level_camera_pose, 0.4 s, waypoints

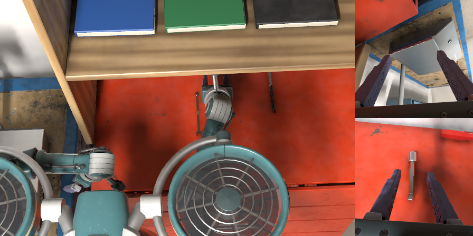R 47 1342 852, 0 60 80, 100 0 1, 45. L -332 1338 559, -47 85 26, -41 5 -91, 80. Camera 1409, -4 88 47, 100 5 0
R512836463500560580600500501045 L417835390453585526459505409080

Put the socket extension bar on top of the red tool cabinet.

R511845468498559581600500503045 L417835390454585526459505409080
